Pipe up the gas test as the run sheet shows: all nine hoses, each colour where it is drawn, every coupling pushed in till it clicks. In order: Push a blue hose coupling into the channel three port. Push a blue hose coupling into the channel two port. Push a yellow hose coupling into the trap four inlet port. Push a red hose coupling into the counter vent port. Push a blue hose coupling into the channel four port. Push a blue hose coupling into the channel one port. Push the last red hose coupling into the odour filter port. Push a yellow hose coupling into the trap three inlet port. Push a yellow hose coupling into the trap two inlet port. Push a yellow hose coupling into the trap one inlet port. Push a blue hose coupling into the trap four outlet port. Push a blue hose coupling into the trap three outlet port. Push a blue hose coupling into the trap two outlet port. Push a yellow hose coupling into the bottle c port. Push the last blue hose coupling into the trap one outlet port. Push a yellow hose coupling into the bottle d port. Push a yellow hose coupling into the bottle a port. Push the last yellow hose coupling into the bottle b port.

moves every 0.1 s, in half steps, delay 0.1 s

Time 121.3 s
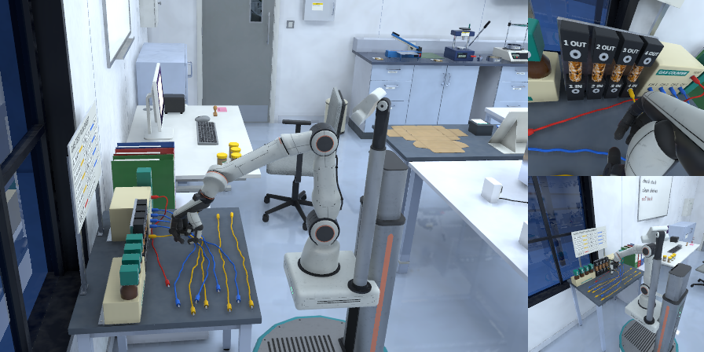C524 R440764681505595471414519547005t524548655i525586657m509562605r486557594l470555585e563657690

R485500455503466515500
R482502454501468516500
R479504454499468517500
R476504456500470519500
R476502459499470520500
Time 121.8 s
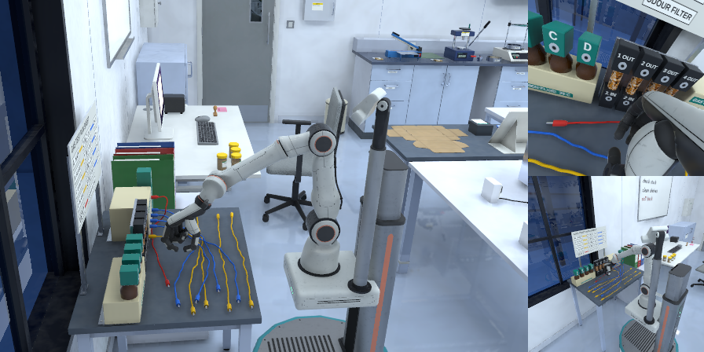C524 R435765667503597476401506514005t524548655i525586657m509562605r486557594l470555585e560657690

R477500460498472518500
R477502465496474519500
R479500464495476518500
R480500465495476515500
R480500465494476516500
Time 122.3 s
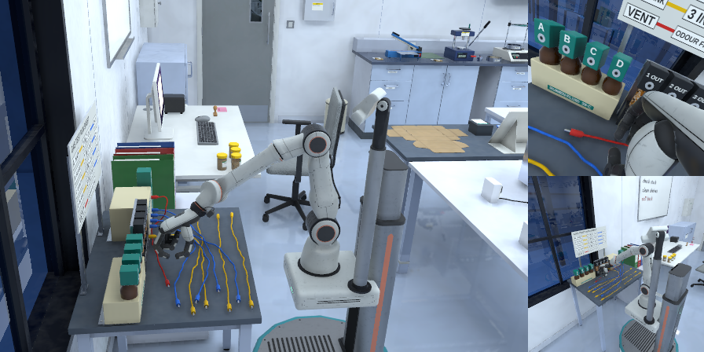C524 R429766657493597476401490488005t524548655i525586657m509562605r486557594l470555585e555658689

R478500466494476516500
R481500471493480514500
R486498478493486512500
R491496489495492508500
hold
